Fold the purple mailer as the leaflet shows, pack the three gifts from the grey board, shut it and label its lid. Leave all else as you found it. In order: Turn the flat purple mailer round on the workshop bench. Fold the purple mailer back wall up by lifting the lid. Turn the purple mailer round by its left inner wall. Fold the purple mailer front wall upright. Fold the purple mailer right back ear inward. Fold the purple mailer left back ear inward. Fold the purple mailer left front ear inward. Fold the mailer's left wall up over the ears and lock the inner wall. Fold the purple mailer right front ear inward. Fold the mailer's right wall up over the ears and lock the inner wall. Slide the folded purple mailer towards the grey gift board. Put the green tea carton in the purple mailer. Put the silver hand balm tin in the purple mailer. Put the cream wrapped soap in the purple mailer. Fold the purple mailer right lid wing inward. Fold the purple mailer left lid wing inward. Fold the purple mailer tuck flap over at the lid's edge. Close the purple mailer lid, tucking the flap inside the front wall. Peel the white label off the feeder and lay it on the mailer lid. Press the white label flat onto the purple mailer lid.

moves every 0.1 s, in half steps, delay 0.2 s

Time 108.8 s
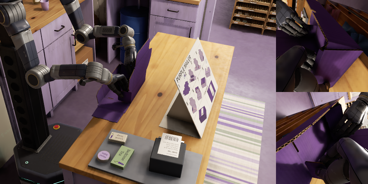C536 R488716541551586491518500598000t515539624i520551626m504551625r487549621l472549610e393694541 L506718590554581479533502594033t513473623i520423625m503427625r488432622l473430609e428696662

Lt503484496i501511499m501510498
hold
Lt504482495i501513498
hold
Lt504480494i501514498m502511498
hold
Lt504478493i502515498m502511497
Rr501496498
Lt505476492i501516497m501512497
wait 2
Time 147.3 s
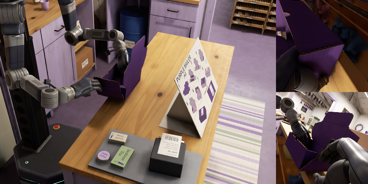C536 R454706532539575554562436545035t515523624i521572625m504574625r487576621l473578610e367699541 L500723592570569482532492594004t515461624i521442624m504443626r488445621l473443609e412701662

R533496513487486479500i500505500m500499500
R531494513487488477500i500503500
R531494513485488477500
R531496513485490479500i500501500
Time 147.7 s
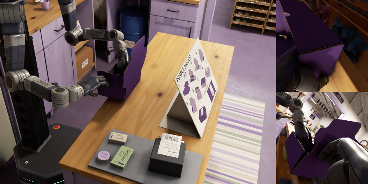C536 R462705535545574551546432558043t515518624i521578625m504576625r487576621l473578610e370697535 L500723592570569482532492594004t515461624i521442624m504443626r488445621l473443609e412700662

R530496516488492481500
R528496517491496484500i500500501
R524502518494500487500
R523510520496504489500i500504501 Lm500508496r500501500
